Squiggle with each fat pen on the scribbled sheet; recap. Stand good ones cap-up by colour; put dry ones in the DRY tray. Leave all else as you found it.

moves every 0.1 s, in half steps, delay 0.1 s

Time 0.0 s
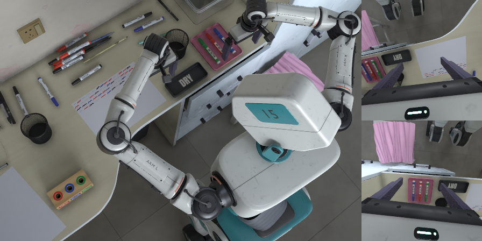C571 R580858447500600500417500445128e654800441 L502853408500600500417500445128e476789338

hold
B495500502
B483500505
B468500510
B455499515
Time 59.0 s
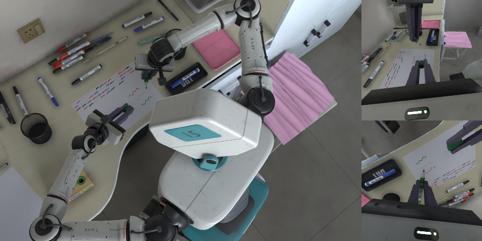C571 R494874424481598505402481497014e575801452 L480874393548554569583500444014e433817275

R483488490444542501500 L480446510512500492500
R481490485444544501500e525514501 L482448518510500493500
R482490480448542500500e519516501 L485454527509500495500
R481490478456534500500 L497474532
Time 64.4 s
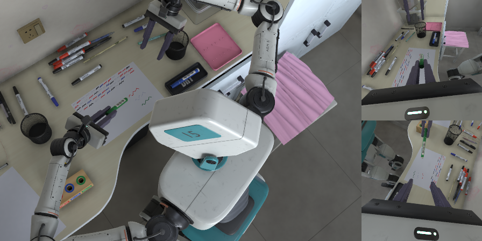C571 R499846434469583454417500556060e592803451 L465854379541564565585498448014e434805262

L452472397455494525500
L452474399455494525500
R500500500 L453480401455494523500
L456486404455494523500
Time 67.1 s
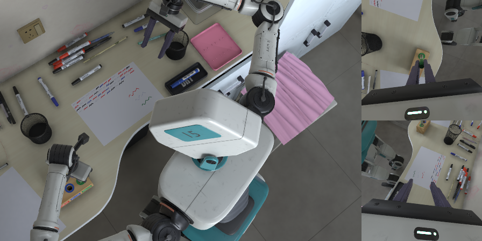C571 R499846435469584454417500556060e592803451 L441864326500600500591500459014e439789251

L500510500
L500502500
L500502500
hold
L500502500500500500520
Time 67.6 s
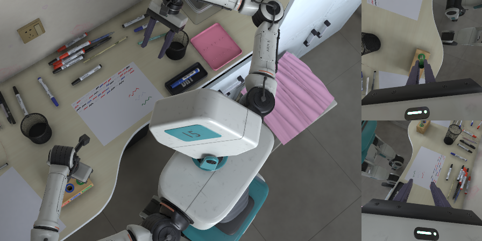C571 R499846435469584454417500556060e592803451 L441866326500600500591500459014e439789252

hold
hold
hold
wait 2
L500496500
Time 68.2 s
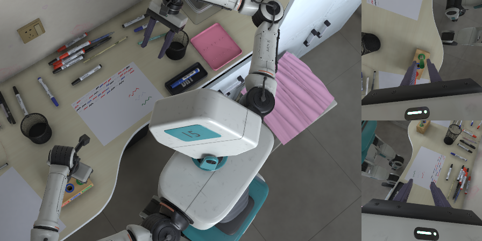C571 R499846435469584454417500556060e592803451 L441866326500600500591500459034e439789252

L500476500
L500450500
L500428500
L500418500
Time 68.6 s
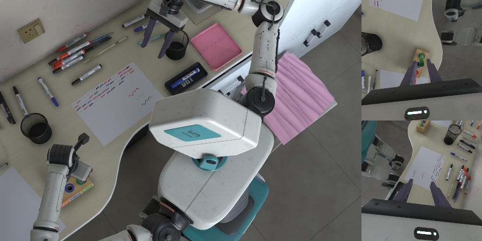C571 R499846435469584454417500556060e592803451 L441859326500600500591500459034e440786251

L500424500e511470501
L500442500e509472504
L500468500
hold
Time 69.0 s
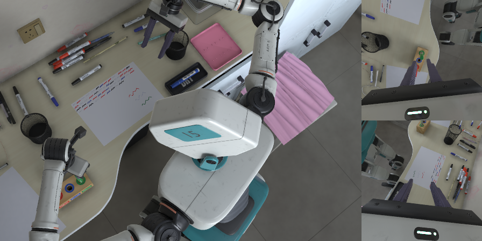C571 R499846435469584454417500556060e592803451 L441844326500600500591500459034e442781251

L500500500
hold
hold
hold
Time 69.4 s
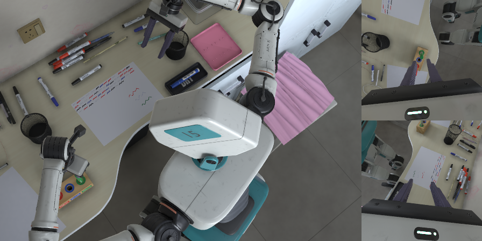C571 R499846435469584454417500556060e592803451 L441844326500600500591500459034e442781251

hold
hold
hold
hold
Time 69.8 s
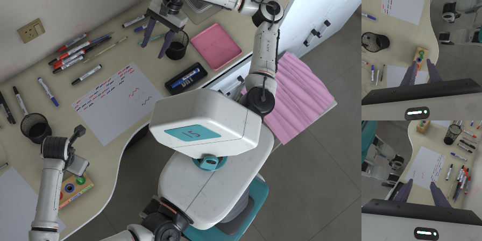C571 R499846435469584454417500556060e592803451 L441844326500600500591500459034e442781251

done
